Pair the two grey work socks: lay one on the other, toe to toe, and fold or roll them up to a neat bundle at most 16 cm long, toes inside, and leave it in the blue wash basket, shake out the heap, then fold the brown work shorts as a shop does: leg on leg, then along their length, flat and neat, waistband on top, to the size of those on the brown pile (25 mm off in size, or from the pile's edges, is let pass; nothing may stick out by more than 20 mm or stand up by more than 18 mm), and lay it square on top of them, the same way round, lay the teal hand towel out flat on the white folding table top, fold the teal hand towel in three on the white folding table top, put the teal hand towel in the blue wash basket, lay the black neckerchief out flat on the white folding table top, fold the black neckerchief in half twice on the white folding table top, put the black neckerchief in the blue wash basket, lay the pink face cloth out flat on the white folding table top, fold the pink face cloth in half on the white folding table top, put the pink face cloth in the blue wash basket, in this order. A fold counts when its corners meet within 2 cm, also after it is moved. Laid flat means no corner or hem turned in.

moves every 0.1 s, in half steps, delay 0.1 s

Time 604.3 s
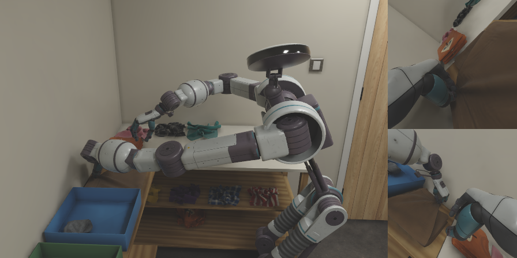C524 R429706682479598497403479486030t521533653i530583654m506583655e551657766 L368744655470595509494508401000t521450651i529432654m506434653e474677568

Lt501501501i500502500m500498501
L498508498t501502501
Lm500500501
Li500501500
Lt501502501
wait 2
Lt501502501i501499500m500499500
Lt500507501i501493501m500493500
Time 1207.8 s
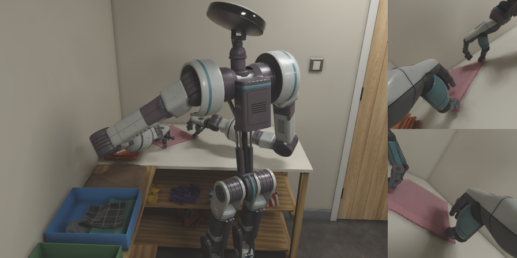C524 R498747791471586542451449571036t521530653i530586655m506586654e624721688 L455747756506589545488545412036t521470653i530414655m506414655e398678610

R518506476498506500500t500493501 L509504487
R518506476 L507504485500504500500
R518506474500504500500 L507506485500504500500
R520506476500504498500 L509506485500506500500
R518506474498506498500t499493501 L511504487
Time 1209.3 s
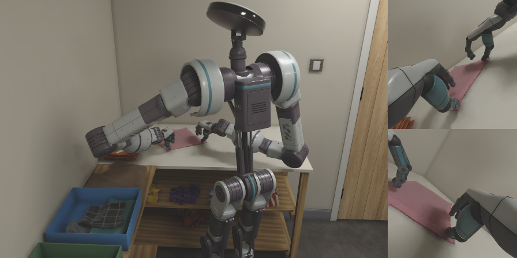C524 R511747771477587543459451577036t521530653i530586655m506586654e631725666 L462747746512589544477545414036t521470654i530414655m506414655e395674605

R512506481500504500500 L507504491500504500500
R509504487 L505504492
R505504490 L502504496500502500500t501505500
hold
Rt500493501
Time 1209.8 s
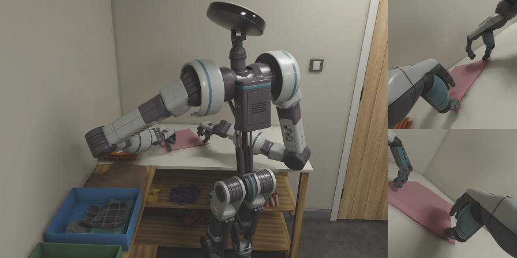C524 R513747768477587543461451578036t521529653i530586655m506586654e632726661 L463747744513589543475545414037t522471653i530414655m506414655e395674604

hold
Lt500504501
Rt500494501 B497500498
B489499490
Lt501503501 B477498478
B464497465
R508502495500500500500t498492501 B453497455
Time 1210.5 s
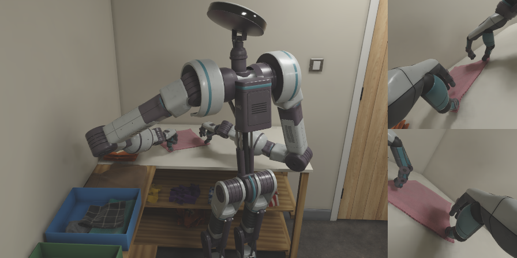C524 R521747765479588544464452580034t523531653i530586655m506586654e638726650 L470748743515589542472545415035t520469653i530414655m506414655e398673606

R507502495t497491501 Lt502506502 B444497447
B438497441
Lt503505501 B433497436
Rt497492501 B432497434
Rt497492501 B433497435
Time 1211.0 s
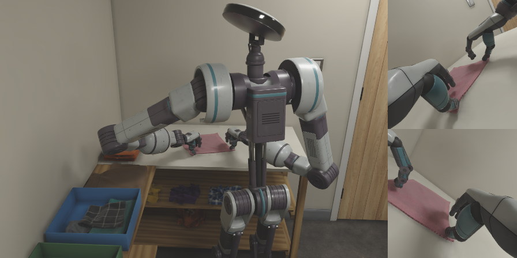C524 R564747738488588547481452586035t522530653i530586655m506586654e655726601 L510747727523589539455545423036t521470654i530414655m506414655e411673609

B436496439
B442496444
B450497452
B460498461
B472498473
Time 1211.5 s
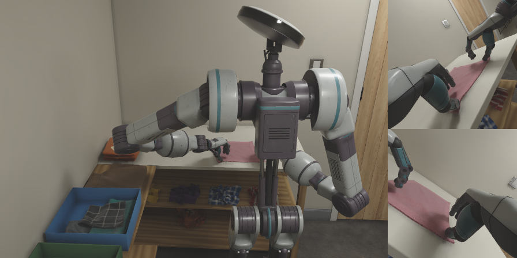C524 R601747704498587548498451587037t521528654i530586655m506586654e662726554 L545747704530589534440545434038t522472654i530414655m506414655e424674608

Lt501502500 B484499484
Rt498495500
Rt499496500 Lt500501500
hold
Rt500498500 Lt499501500
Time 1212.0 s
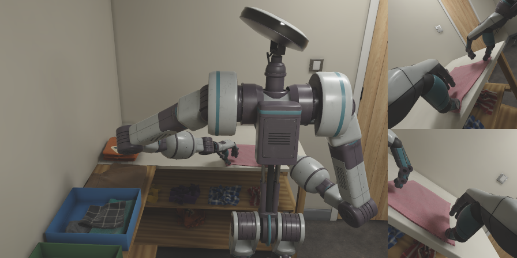C524 R606747697500588548502452588039t520527653i530586655m506586654e662726548 L551747700532589532438545436038t523472653i530414655m506414655e425674609

Lt498501500
Rt501498500
hold
Rt501498501
Lt498501500
hold
R500500502500500500500t501498500 L500500502
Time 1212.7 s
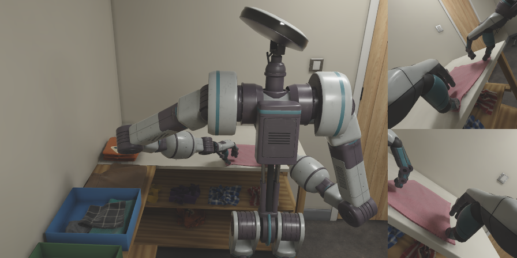C524 R606747697500588548502452588037t521529653i530586655m506586654e662726548 L551747700532589532438545436036t522470653i530414655m506414655e425674608

R500494502t501498500 L500494502
R500488500 L500486500
R500482498t501500500 L500482498
R500480498t500502500 L500482498t500499500
L500488498
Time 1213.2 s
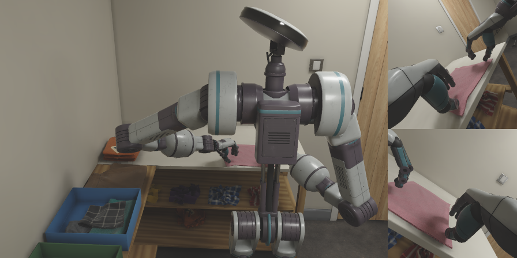C524 R606744697500588548502452588038t522528653i530586655m506586654e663725549 L551744700532589532438545436037t521471653i530414655m506414655e424672609

R500496500 Lt501499500
hold
hold
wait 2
L502502500
R500502498
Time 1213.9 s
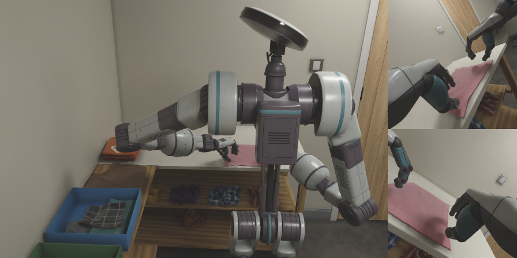C524 R606743697500588548502452588036t521529653i530586655m506586654e663725549 L551743700532589532438545436036t521470653i530414655m506414655e424672609

hold
L500502500
R500502500
hold
R500500498t500497500i500503500m500503500 L500500496t500503500i500497500m500497500
R499494492502498500500t500494500i500507500m500507500 L499496492500498498500t500506500i500493500m500494500
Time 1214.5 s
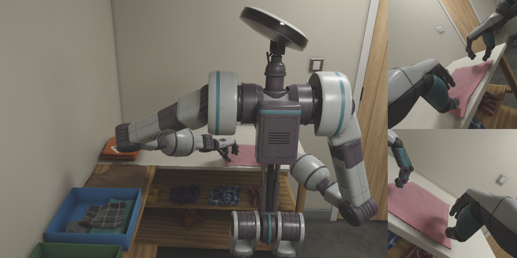C524 R606743697500588548502452588037t521529653i530587655m506587654e663725548 L552743699532589532438545436037t521471653i530413655m506413655e424672609

R497490484504496500500t500491500i500510500m500509500 L499490486502494498500t500509500i500491500m500491500
R496488478506494501500t500489500i500511500m500510500 L498486478506492497500t500511500i500490500m500489500
R496488474508492501500t500489500i500511500m500511500 L498486472508490495500t500511500i500489500m500489500
R497488470510492499500t500489500i500510500m500511500 L499488468509488493500t500512500i500489500m500489500
R497490470510490499500t500489500i500510500m500511500 L499490470509488493500t500511500i500489500m500489500
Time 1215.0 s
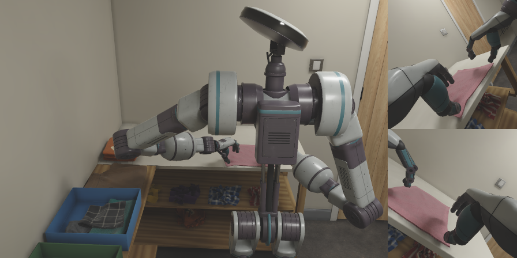C524 R605740691497585553497447585069t521514653i530603655m506603655e666724542 L551740694533586539445551434069t521486653i530397655m506397655e423678598

R497496472510490501500t500492500i500508500m500508500 L498494472511486493500t500508500
R498498478510490501500 L498496478511486493500t500505500
R500504480512490501500 L500500480511486493500
R501506484512490501500e509492469 L497504486513486493500e522548438
R501516484512492501500e499494466 L495514486513486493500e531556426
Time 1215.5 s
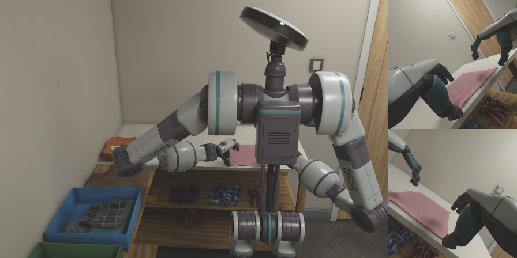C524 R605739686492579560490439579085t521506653i530611655m506611655e670721533 L551739689533580550456560433085t521495653i530390655m506390655e426690582

R503520488514492501500 L493522489515486493500e542564415
R501530488514492501500 L491528491515484493500
R503534490514492503500 L493532493515486491500
R503532494514492503500 L494532495513486493500
R502530498512494503500 L496530498512488495500
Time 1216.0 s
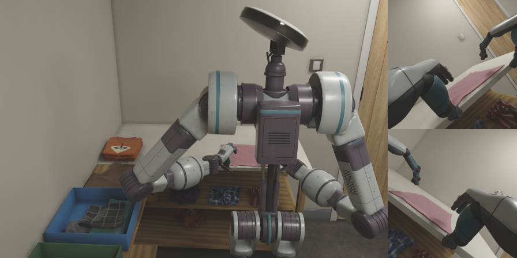C524 R605746684485571569486430569085t521506653i530611655m506611655e663722524 L549745687532571562468570436085t521495653i530390655m506390655e440706559

R500530502510496501500 L496530502510490497500
R500530504508496501500 L496530504508492497500
R500528504508496501500 L497526506508492497500
R502524504506498503500 L499524506506494499500e573536450
R502518504504500502500 L500518504504496498500e544520476
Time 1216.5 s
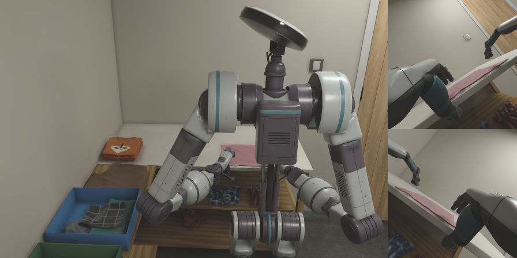C524 R605752685482565574484424563085t521506653i530611655m506611655e652725520 L549752688529566570475575439085t521495653i530390655m506390655e460718542

R500510504 L500512504e519508494
L500506504502498500500e506504499
L500502502
hold
hold
